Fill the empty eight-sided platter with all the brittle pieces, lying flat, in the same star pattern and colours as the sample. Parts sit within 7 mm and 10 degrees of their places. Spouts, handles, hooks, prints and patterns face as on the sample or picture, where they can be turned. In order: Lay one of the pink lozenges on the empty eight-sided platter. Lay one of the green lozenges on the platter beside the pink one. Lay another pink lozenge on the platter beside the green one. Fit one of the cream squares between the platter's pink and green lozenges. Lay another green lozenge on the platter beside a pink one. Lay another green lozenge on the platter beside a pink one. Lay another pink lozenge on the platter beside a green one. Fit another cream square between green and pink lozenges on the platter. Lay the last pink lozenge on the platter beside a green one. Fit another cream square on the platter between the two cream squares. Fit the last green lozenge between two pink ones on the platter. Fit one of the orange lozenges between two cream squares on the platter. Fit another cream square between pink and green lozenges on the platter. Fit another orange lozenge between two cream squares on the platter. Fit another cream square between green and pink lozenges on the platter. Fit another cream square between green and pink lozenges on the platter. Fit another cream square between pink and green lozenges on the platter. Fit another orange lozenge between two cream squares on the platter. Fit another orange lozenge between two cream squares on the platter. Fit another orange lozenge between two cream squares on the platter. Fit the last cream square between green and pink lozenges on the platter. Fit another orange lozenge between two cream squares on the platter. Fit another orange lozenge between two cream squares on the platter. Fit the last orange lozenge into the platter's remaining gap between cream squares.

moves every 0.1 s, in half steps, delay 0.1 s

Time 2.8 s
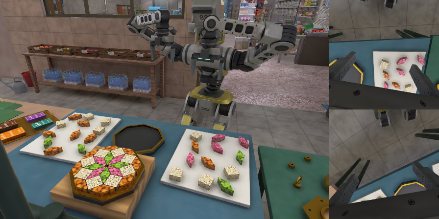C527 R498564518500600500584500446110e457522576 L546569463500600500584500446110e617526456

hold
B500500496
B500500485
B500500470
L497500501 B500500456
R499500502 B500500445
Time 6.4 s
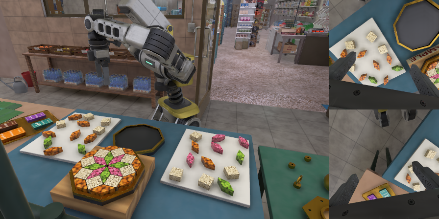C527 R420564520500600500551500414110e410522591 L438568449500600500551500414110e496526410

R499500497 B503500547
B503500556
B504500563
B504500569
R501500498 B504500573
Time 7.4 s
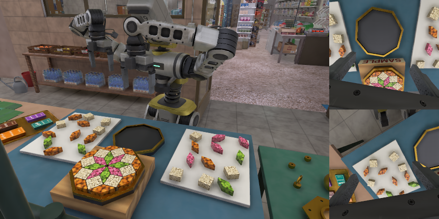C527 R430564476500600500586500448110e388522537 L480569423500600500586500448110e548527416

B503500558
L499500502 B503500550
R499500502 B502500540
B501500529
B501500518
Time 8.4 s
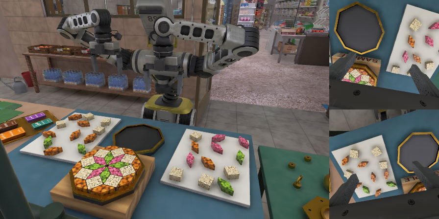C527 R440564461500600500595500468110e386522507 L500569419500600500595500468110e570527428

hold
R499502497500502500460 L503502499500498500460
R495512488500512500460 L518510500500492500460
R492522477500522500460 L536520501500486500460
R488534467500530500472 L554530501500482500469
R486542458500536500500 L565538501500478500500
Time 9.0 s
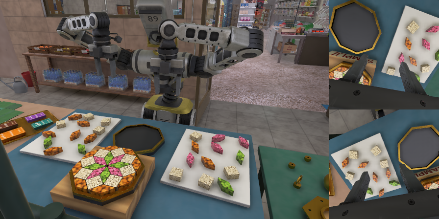C527 R438567457500600500590500457047e386523506 L505572419500600500597500475050e574528429

R485544456500538500500 L570540501500476500500
R485542456500538500500e506504480 L570540501500476500500
R483542455500538500500e506502480 L569540503500476500500e564530529
R482544457499538502500 L569538503501476498500e562530533
R484544458499538502500 L569538503501476498500
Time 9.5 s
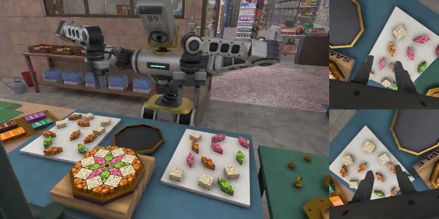C527 R434579445500600501569500427043e387525500 L525583419500600500600500498043e593537435

R485542456498538499500 L569540503500476500500
R485542456498536499500 L570540501500476500500
R482544457500536500500 L570538501501478498500
R483544455500538500500 L570538501501478498500
R485544456500538500500 L570540501500476500500
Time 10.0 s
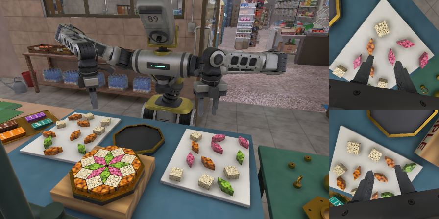C527 R429593432500600501535500406043e389529491 L546595419500600500597500522043e611552448

R485542456499538502500e513510471 L571540504500476500500
R483542455497538501500e515508472 L571538504500476500500
R483542455498538499500 L570536501500476500500
R484540458500538500500 L568536500501476498500
R484540458500536500500 L570536501499476497500
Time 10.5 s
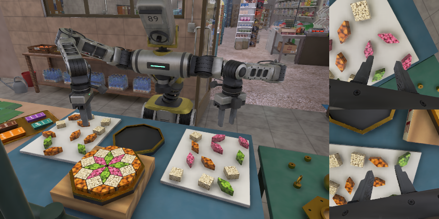C527 R425603421500600500502500400043e392532484 L563604420499600500591501542043e619563461

R485538456500536500500 L569536503498478499500
R484536458499538502500 L566532504500478500500e510540553
R487534461497536501500 L561530501500476500500
R489532469498530499500 L546530499500480500500
R492530480500522500500 L531526501501486498500
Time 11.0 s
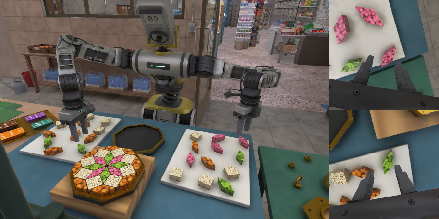C527 R420613409500600500468500405043e396538475 L581614420499600500579501561043e623573476

R496518491500512500500 L515516501
hold
R500500500 L500500500
hold
L500502500
L497512501500502500500
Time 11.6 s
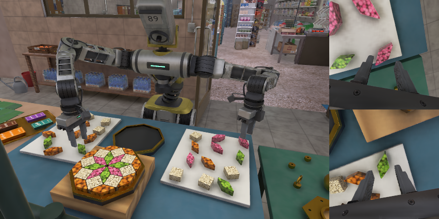C527 R420617408500600500461500408043e398541473 L584617420500600500576500564043e623574479

L496526500500504500500
L496532500
L497530501
L499522502500502500500
L500512500
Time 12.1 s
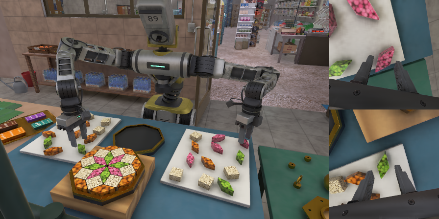C527 R420617408500600500461500408043e398541473 L583623420500600500578500563043e624574479

hold
L500502500
L500502500499500502480
L500500500
hold
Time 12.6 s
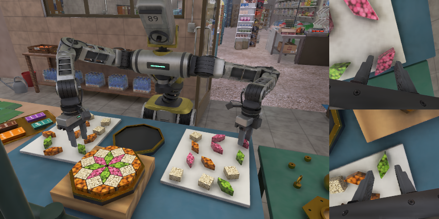C527 R420617408500600500461500408043e398541473 L583625420500600500578500562038e624574480

hold
L500496500
L500480500
L497462501
L486460501501496498500e499502486
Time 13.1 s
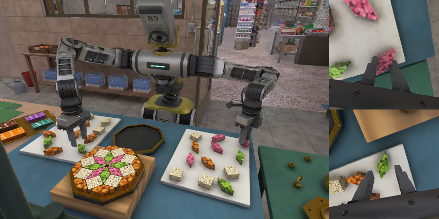C527 R420617408500600500461500408043e398541473 L583623420500600500578500562026e624574480

L471466503501494498500
L447478506500494500500
L422488510500492500500
L407492514500492500500
L401492515499492502500
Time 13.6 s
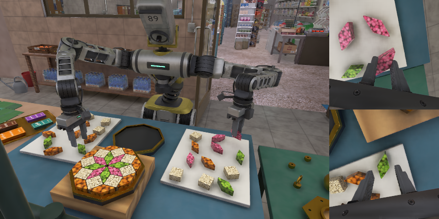C527 R420617408500600500461500408043e398541473 L572615422501600500575500566026e622570472

L398492516501492503500
L397492515501492503500
L398494513500490500500
L398494513500490500500e433438410
L397496515501492503500
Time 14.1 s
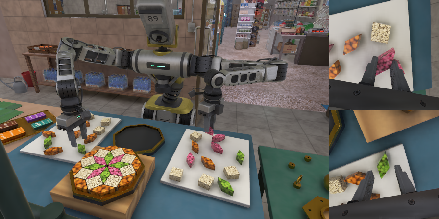C527 R420617408500600500461500408043e398541473 L544613426501600500569499572026e612556449

L398496513499492502500
L398498513499492502500
L396500512501492503500e397464438
L396502512501490503500e392470447
L396504512499490502500e390478455
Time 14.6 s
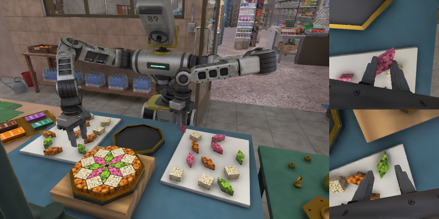C527 R420617408500600500461500408043e398541473 L514613431501600500562499578026e580541425

L395506514499492502500e390486464
L395506514499492502500e389492475
L398506513499492502500e393496484
L400508513499492502500
L402508514501492503500
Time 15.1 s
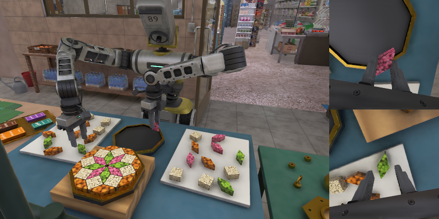C527 R420617408500600500461500408043e398541473 L485614436501600500556500583026e549540419

L409508513501492503500
L429506510499494502500
L452506506500494500500
L477504501
hold
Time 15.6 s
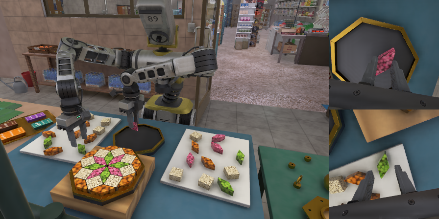C527 R420617408500600500461500408043e398541473 L467616439500600500550500586026e534542421

hold
hold
R496512503 L503512499
R494524506500498500500 L505526498
R495532504 L507532495499500502500
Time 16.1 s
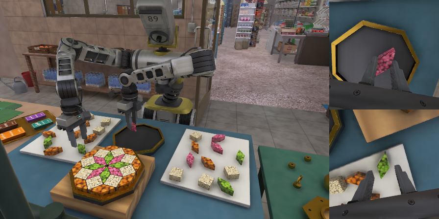C527 R419618408500600500461500408043e397542473 L466618439500600500550500587026e533544420

R496530503499498502500e492524498 L506530492
R499522502 L506520494
R499512502 L501510498
R500504500 L500504500
R500502500
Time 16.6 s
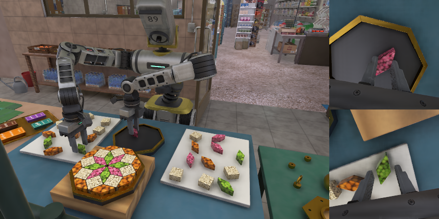C527 R419624409500600500462500407043e396546473 L467624437499600500550500587026e534546419

hold
R500500500500500500480 L500500500500500500510
L500498500500500500506
hold
L500500500
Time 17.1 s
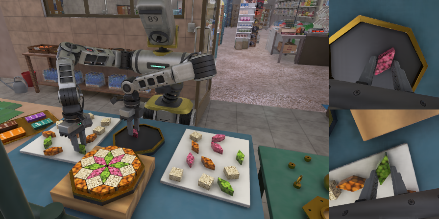C527 R419624409500600500462500407026e396546473 L467624437499600500550500587032e534546419

R500496500 L500498500
R500480500 L502484501
R502460501500498500500 L507468499500496500511e509474505
R507450504500494500500 L531460496500484500500
R514450508500488500500 L559462495500472500500
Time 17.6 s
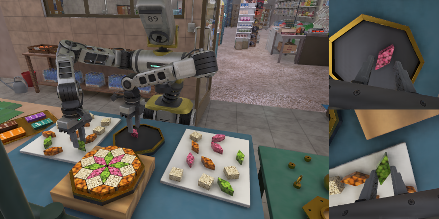C527 R419617409500600499464499407026e396542474 L470618437500600500545500589043e537541420

R526464514500484500500 L583474492500466500500
R539478521501482498500 L598486491501464498500
R545486526501480498500 L605492490501464498500
R548492528502480501500 L605494490501464498500
R551498527500480500500 L605494490500464500500e609496529
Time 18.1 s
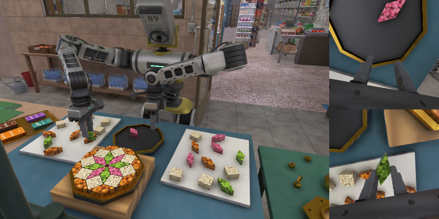C527 R428611414500600500479500402026e396538476 L494614434500600500517500599043e559538420

R551504527500480500500 L605496490500462500500
R550508529500480500500 L605498490501464498500
R551512527500480500500 L605500490499464497500
R551514527501480498500 L605504490499464497500
R550514529501480498500 L605506490501464498500
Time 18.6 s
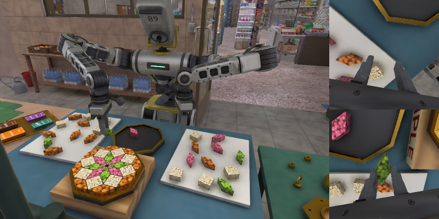C527 R443613421500600500499500400026e398537475 L523613432499600499481500598043e590541431

R548510528500480500500e520490488 L606506488501464498500
R549508526500480500500e523490487 L605508490501464498500
R549506526500480500500 L600508490499464497500
R543508525500480500500 L593508491499466497500
R533506520500484500500 L574508492499470497500
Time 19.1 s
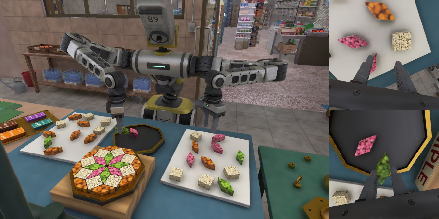C527 R456615429500600499518500402026e403535471 L550615429500600500449500586043e616559455

R523504512501488498500 L551508493501478498500
R512502507 L526504494501488498500
R504502502500498500500
R500500500
L500500500
